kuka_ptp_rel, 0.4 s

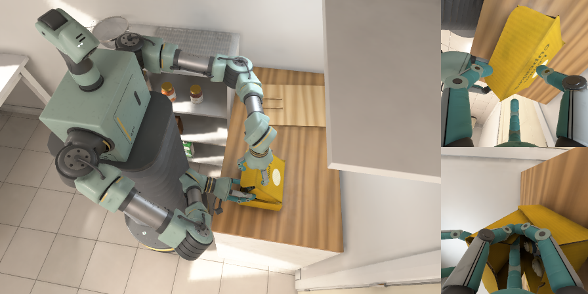R joints 67 21 -128 114 26 -132 21, 519 -101 117, 98 -1 -21, -17 51 -85, 0, tips 0 -5 146, 5 3 146, -9 6 146. L joints 81 6 -81 83 116 -118 -6, 525 -35 209, 7 0 -100, 51 86 4, 84, tips 0 50 147, 43 -25 147, -43 -25 147. Torso joints 495. Base. Camera 477 -448 1099, -10 48 -87, 99 17 -2

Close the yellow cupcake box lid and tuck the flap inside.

R: GRIP(16.6)
L: PTP_REL {A1 -0.79, A2 -0.75, A3 0.02, A4 -1.27, A5 -1.21, A6 0.50, A7 -0.87}
L: GRIP(83.8)
